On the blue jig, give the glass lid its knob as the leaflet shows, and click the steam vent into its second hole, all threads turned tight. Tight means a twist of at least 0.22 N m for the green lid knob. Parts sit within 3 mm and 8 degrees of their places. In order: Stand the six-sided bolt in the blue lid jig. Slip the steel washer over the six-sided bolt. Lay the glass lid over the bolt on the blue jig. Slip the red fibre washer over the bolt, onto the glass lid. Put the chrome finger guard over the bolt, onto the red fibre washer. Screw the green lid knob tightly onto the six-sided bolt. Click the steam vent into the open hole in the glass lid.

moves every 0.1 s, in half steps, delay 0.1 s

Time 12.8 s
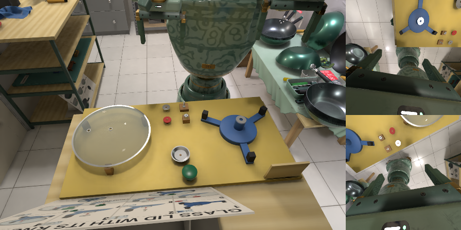C548 R491584398500600501401500514110e424538424 L570573382500600501401500515110e641529398

hold
B501497501
B505490503
R498500501 L498498501 B510480505
B514471508
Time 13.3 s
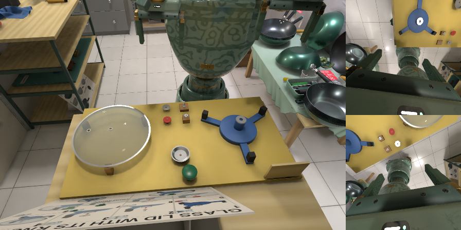C548 R489583397500600500401500514110e422538423 L569572381500600500401500514110e639529398

B518463510
B521457512
L498500501 B523454513
B523453513
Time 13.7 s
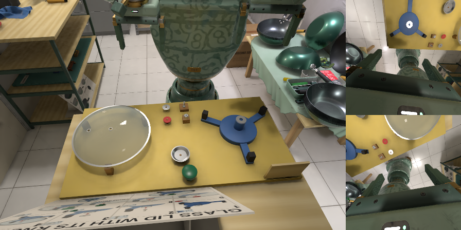C548 R474584390500600501401500511110e408538415 L554572376500600501401500511110e626529396

B522454513
B520458512
B518463510
B514471507
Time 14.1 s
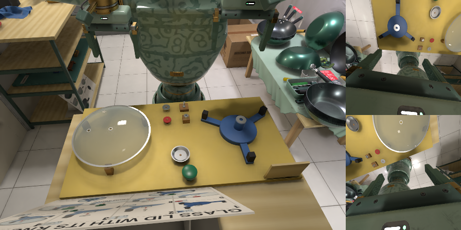C548 R457584380500600501400500507110e390538403 L537572370500600501400500507110e609529392

B510480505
B505490503
hold
hold
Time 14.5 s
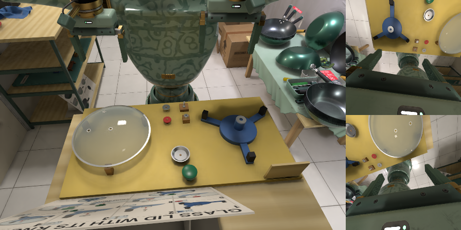C548 R450584377501600501400501506110e382538397 L531573367500600501400500506110e600529390

hold
hold
R484510487500498500488 L487518507500498500490
R470522472500496500466 L477538516500496500473
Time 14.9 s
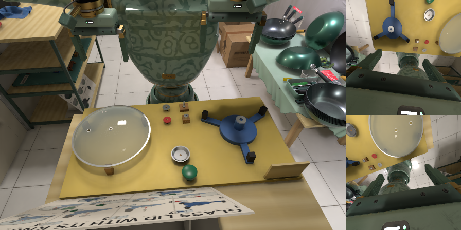C548 R451584377500600501400500505110e382538397 L531573367500600501400500506110e600529390

R454536458500494500500 L466556521500494500500
R444544448500494500478 L457570525500492500481
R438548443500494500500 L452578531500492500500
R436548442498492500478 L450580531498492500482
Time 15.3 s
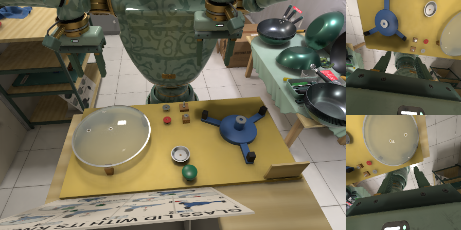C548 R440592367501600501400501501054e377543400 L524586372500600501400500501064e597532385

R436548442498492500500 L452578531498492500500
R436548442498492500477 L454580530500492500479
R438554441498492500500 L455582528500492502500e450542457
R443558446498492500494 L459584525499492502497e449550461
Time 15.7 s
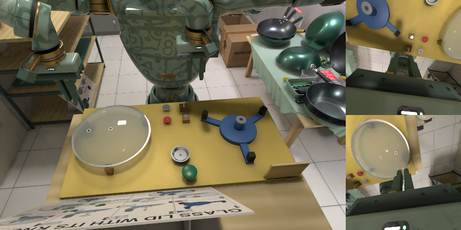C548 R426603355501600501400501495007e373548403 L513604379501600500400501495025e587536377

R454566456 L468584520
R467570467498498500500 L477582516500498500500
R481560482 L488564509
R494542493 L497542503
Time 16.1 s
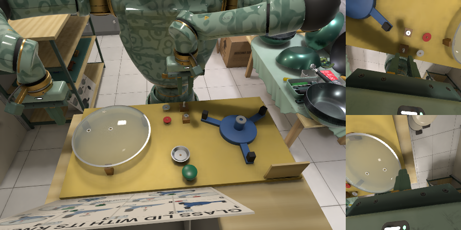C548 R417618346500600501400500492000e372555402 L507622383501600501400501492022e577547369

R500520500 L500520502
hold
L500500500
hold
hold
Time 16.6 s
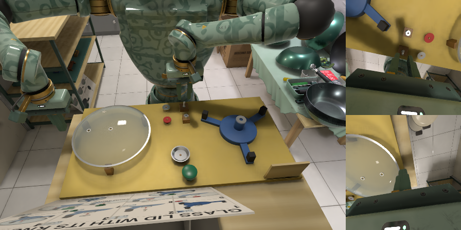C548 R417622346500600500400500492000e372558402 L507626383500600500400500492022e576551368

hold
L500498502
R500498502
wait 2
L500512502
L500526502498500500500
L502534501
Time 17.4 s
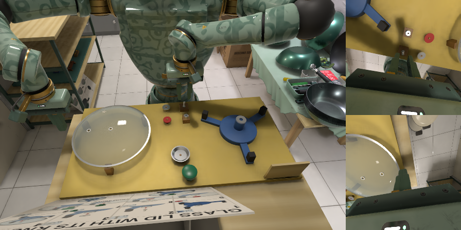C548 R417622346500600500400500492000e372557402 L507627384500600500400500492022e575552368

L502532501
L500528502
L499522502
L500512502
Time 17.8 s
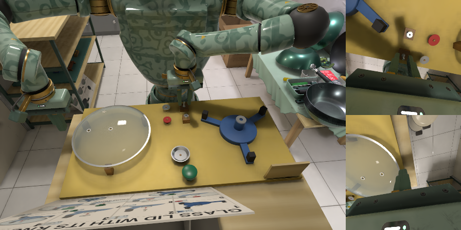C548 R417622346500600500400500492000e372557402 L507634384500600500400500492022e575557367

L500504500
hold
hold
L500500502500500500478
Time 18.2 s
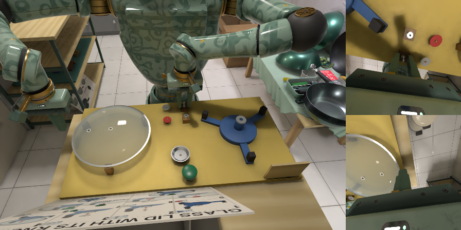C548 R417622346500600500400500492000e372557402 L507635384500600500400500492022e575558367

hold
hold
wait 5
L500494500
L500476500e507490502
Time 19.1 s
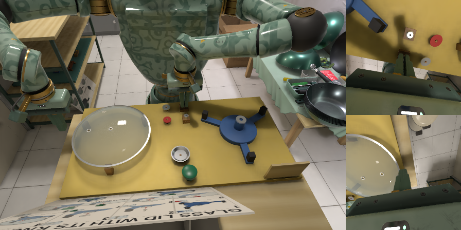C548 R417622346500600500400500492000e372558402 L507635384500600500400500492004e575558367

L504454499
L524440490
L546436476
L567452462
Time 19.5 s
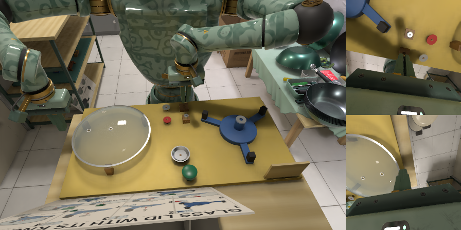C548 R417622346500600500400500492000e372557402 L509627382500600499400500492004e578553368

L581472455
L589484451502500500500
L589484451
L587484451
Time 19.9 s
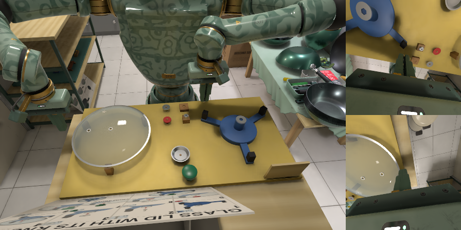C548 R417622346500600500400500492000e372557402 L525620373499600500400499492004e597550378

L586486449
L585488452
L577494456
L552510470
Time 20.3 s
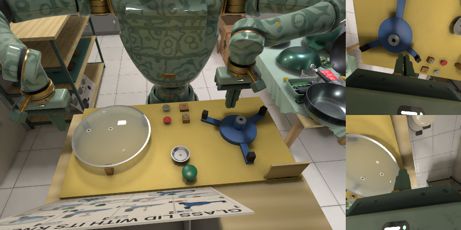C548 R417622346500600500400500492000e372557402 L543617362499600500400499492004e611553389

L525524485
L507518496
L502506500
hold
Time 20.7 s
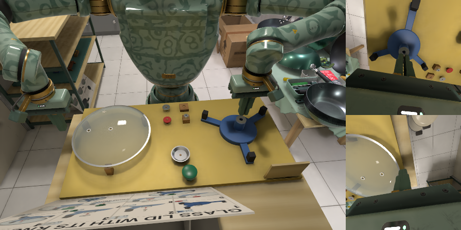C548 R417622346500600500400500492000e372557402 L550620358500600500400500492004e615556393

hold
L500508498
L499516494
L499516494
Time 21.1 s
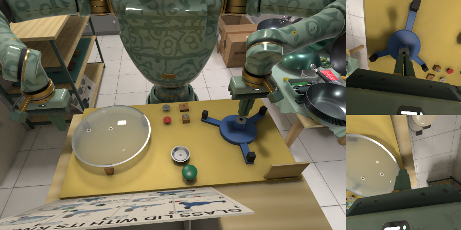C548 R417622346500600500400500492000e372557402 L550621357500600500400500492004e614556392

L500512498
L500510502
L500510502
hold
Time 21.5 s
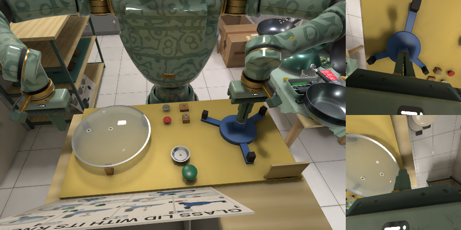C548 R417622346500600500400500492000e372557402 L550624356500600500400500492004e614558392

hold
hold
L500500502500500500512
hold
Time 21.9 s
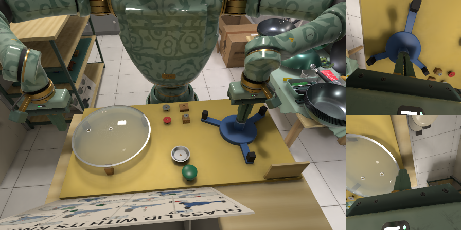C548 R417622346500600500400500492000e372557402 L550624356500600499400500492004e614558392

hold
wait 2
L500496502
L500490502
L499470502
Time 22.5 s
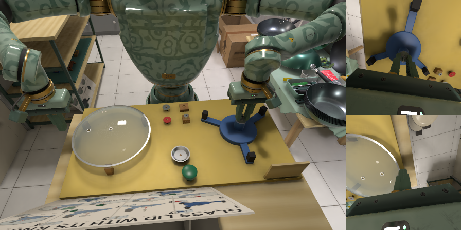C548 R417622346500600500400500492000e372557402 L550624357500600500400500492016e614558392

L493454504500500500503
L465458515
L433474529500500500505
R500500500 L410494537
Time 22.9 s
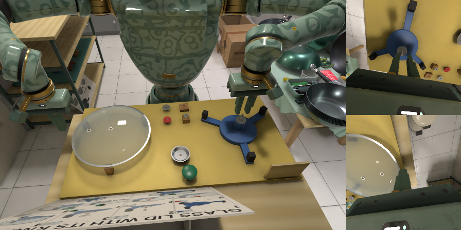C548 R417622346500600500400500492000e372557402 L547617358500600500400500492019e613554391

L405508541500500500503
L403514541
L404516543500500500504
L402516543e410500446
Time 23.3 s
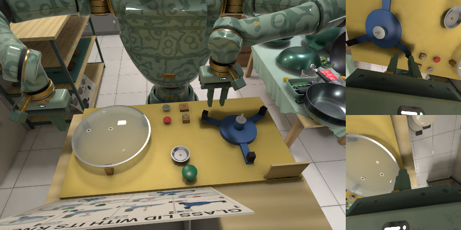C548 R417622346500600500400500492000e372557402 L528617366500600500400500492027e599550379

L401516541500500502504
L401514541
L403516541500500502503
L410528537
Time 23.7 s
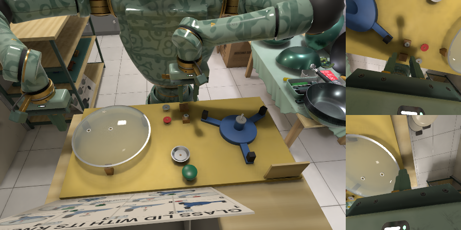C548 R417622346500600500400500492000e372558402 L507621376501600500400501492035e577549369

L423540532
L453544520
L482540509
L497524503
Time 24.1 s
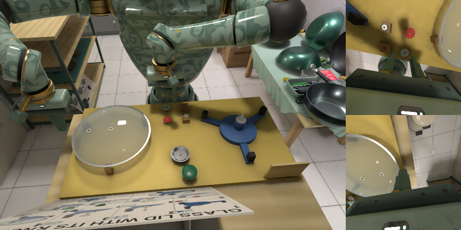C548 R417622346500600500400500492000e372558402 L491628383501600500400501492038e559552365

hold
hold
hold
L500512500
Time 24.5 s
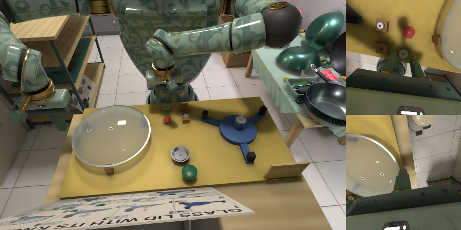C548 R417622346500600500400500492000e372558402 L491632383500600500400500492038e558554364

L498524500e495524497
L498526500e495526497
L500520500498502500500e498518499
L500512502e498510500
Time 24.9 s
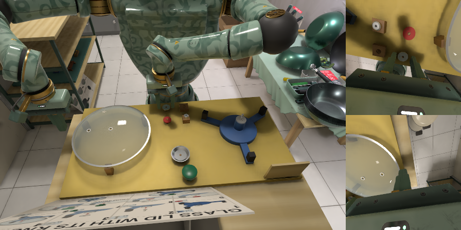C548 R417622346500600500400500492000e372558402 L490636383500600500400500492038e558558364

Le498504500
hold
L502500500500500500462
hold
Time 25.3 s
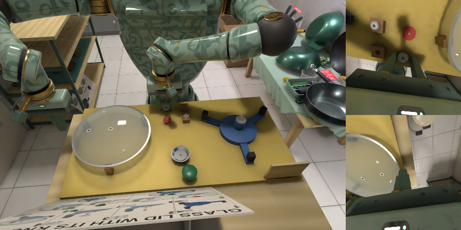C548 R417622346500600500400500492000e372557402 L490637383500600500400500493038e558559364

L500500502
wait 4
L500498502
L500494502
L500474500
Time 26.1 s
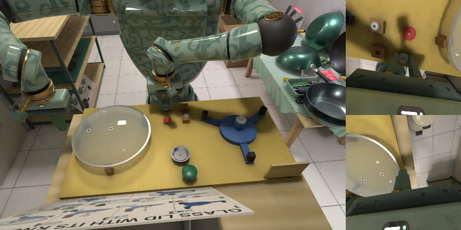C548 R417622346500600500400500492000e372557402 L490637383500600500400500493027e558559364

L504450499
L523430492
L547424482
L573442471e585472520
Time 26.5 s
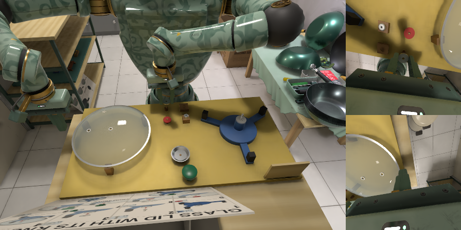C548 R417622346500600500400500492000e372557402 L492628382500600499400499493027e561552365

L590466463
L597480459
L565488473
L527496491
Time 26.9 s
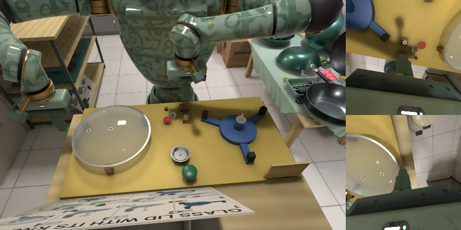C548 R417622346500600500400500492000e372558402 L510619374499600499400499493000e582548370

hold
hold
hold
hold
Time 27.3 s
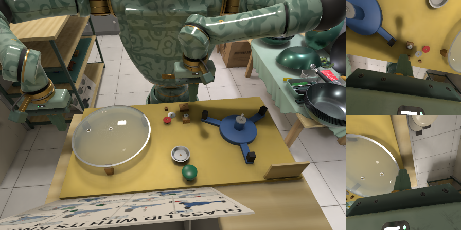C548 R417622346500600500400500492000e372558402 L513618373500600499400500493000e585548372

L483508504500508500510
L462516505500516500528
L444526508500522500500
L434536508500526500510
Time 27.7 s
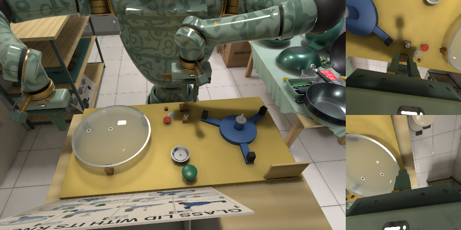C548 R417622346500600500400500492000e372558402 L509620373500600500400500499028e581549370

L440546509500526500500
L454550507500520500500
L474546504
L490536502
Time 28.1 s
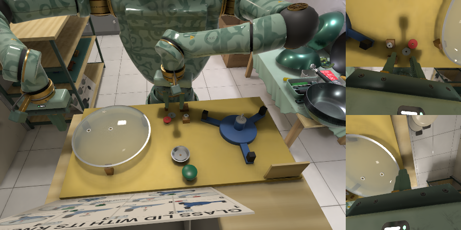C548 R417622346500600500400500492000e372558402 L497630375500600500401500516038e567557365

L498520500
hold
hold
hold
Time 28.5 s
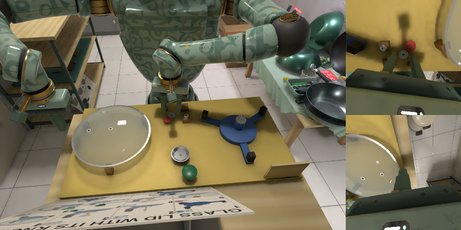C548 R417622346500600500400500492000e372558402 L496635375500600500401500517038e566560364

L500510502500502500500
L500522502
L500526502
L500520500
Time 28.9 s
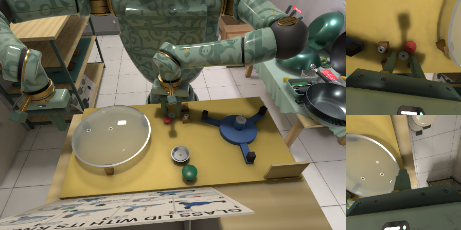C548 R417622346500600500400500492000e372558402 L495638375500600500402500518038e565562364

L500512502
hold
hold
L500502500500500500462
hold
